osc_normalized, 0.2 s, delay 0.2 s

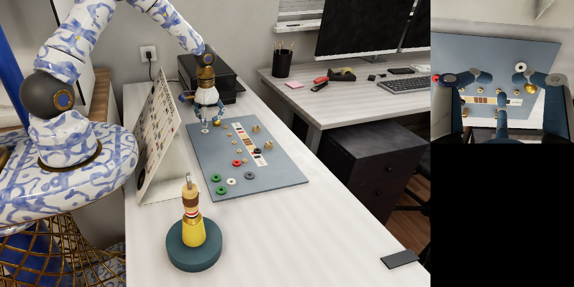R 488 196 83, 0 -1 -100, 43 90 0, 37, tips 0 -27 132, 23 13 132, -23 13 132. Base. Camera 284 -670 607, 21 79 -57, 96 -27 -1

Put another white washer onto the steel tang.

[-0.006, 0.078, -0.060, 0.004, 0.006, 0.004, 0.48, 0.000, 0.000, 0.000, 0.000, 0.000, 0.000, 0.000, 0.000, 0.000, 0.000, 0.000, 0.000]
